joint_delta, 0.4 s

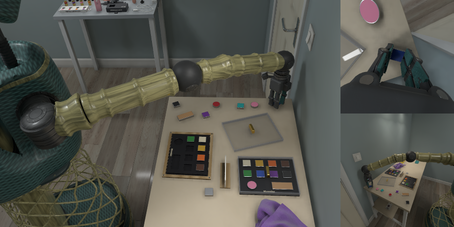R joints 97 10 21 28 -24 -72 78, 1049 -314 26, -1 -1 -100, 98 21 -1, 31. Torso joints 577. Base. Camera 132 -1164 1136, 29 66 -69, 88 -47 -9

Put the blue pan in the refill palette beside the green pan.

R580525486639489550505495 B500500500
